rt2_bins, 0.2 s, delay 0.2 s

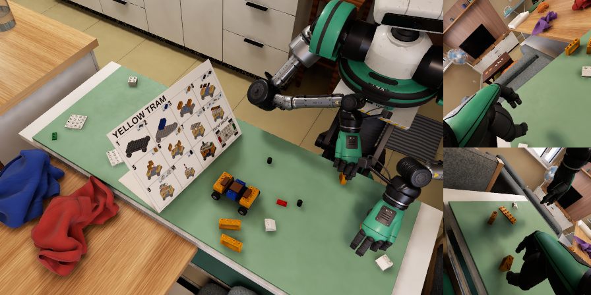R 336 24 75, 0 0 -100, 87 49 0, 27, tips 15 18 125, 15 76 125, 6 44 74, -10 41 66, -22 39 59. L 578 138 145, 0 -1 -100, -100 6 0, 39, tips 15 -20 125, 24 -74 126, 6 -74 126, -10 -40 66, -21 -39 59. Base. Camera 1104 48 1017, -52 -34 -78, -54 84 0

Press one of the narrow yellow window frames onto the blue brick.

0 128 129 120 128 128 127 183 128 128 128 128 128 128 128 128 128 128 128 128 128 128 128 128 128 128 128 128 128 151 128 128 128 128 128 128 128 128 128 128 128 128 128 128 128 128 128 128
